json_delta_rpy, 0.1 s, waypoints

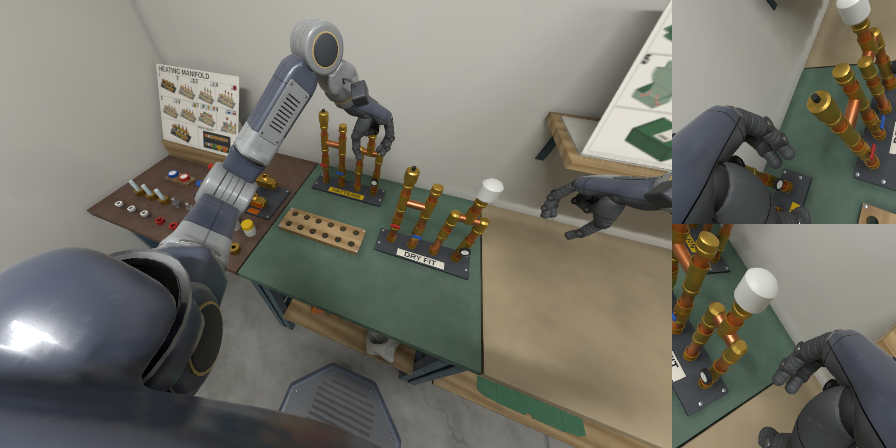R 532 -280 1104, 0 1 -100, 87 50 0, 39, tips 15 21 124, 24 74 125, 7 74 126, -10 40 66, -22 40 60. L 568 126 1143, 0 -1 -100, -71 70 -1, 43, tips 15 -18 124, 24 -76 125, 6 -76 125, -10 -40 66, -22 -39 59. Base. Head 22 51. Camera 105 28 1446, 59 24 -78, 37 -93 0

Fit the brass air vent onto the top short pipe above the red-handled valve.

{"right": {"position": {"x": 0.1, "y": -0.2, "z": 0.1}, "rotation": {"roll": -0.1, "pitch": 0.0, "yaw": 0.0}, "thumb": {"thumb_x": -0.9, "thumb_y": 0.5, "thumb_z": 0.1}, "index": {"index_x": -0.1, "index_y": -0.6, "index_z": 0.0}, "middle": {"middle_x": 0.0, "middle_y": -0.1, "middle_z": 0.0}, "ring": {"ring_x": 0.0, "ring_y": -0.1, "ring_z": -0.1}, "little": {"little_x": 0.2, "little_y": 0.0, "little_z": 0.1}}, "left": {"position": {"x": -31.5, "y": 121.4, "z": -29.9}, "rotation": {"roll": -0.6, "pitch": 0.6, "yaw": -0.1}, "thumb": {"thumb_x": 0.1, "thumb_y": 0.1, "thumb_z": 0.0}, "index": {"index_x": 0.0, "index_y": 0.9, "index_z": 0.0}, "middle": {"middle_x": -0.5, "middle_y": 0.2, "middle_z": 0.0}, "ring": {"ring_x": -0.1, "ring_y": 0.2, "ring_z": -0.8}, "little": {"little_x": 0.5, "little_y": -0.1, "little_z": 0.1}}, "base": {"forward": 0.0, "left": -0.4, "turn_left": 0.0}, "head": {"pan": -0.6, "tilt": 0.0}}
